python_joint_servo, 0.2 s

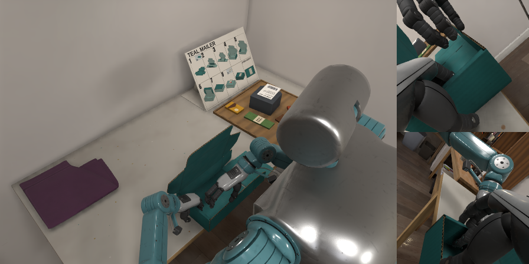R joints 12 21 -35 132 42 -73 -17, 319 -5 925, 7 25 -97, 35 90 26, 65, tips 15 7 125, 21 88 125, 4 88 125. L joints 34 31 -47 100 76 -67 -53, 388 64 849, -1 -14 -99, 5 99 -14, 26, tips 15 -26 124, 21 -67 125, 4 -67 125. Torso joints 344. Base. Camera -54 513 1818, 50 -54 -67, -73 -68 0
right.servo_j([0.206, 0.370, -0.612, 2.304, 0.729, -1.269, -0.290])
right.gripper.move(0.065)
right.move_thumb(0.015, 0.007, 0.125)
right.move_index(0.021, 0.088, 0.125)
right.move_middle(0.004, 0.088, 0.125)
left.servo_j([0.593, 0.544, -0.821, 1.743, 1.328, -1.173, -0.919])
left.gripper.move(0.026)
left.move_thumb(0.015, -0.026, 0.124)
left.move_index(0.021, -0.067, 0.125)
left.move_middle(0.004, -0.067, 0.125)
torso.move(0.344)
base.move(0.000, 0.000, 0.000)

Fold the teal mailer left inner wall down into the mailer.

right.servo_j([0.322, 0.496, -0.546, 2.254, 0.984, -1.333, -0.461])
right.gripper.move(0.068)
right.move_thumb(0.015, 0.005, 0.125)
right.move_index(0.021, 0.089, 0.125)
right.move_middle(0.004, 0.089, 0.125)
left.servo_j([0.591, 0.543, -0.822, 1.738, 1.327, -1.171, -0.923])
left.gripper.move(0.025)
left.move_middle(0.004, -0.068, 0.125)
torso.move(0.345)
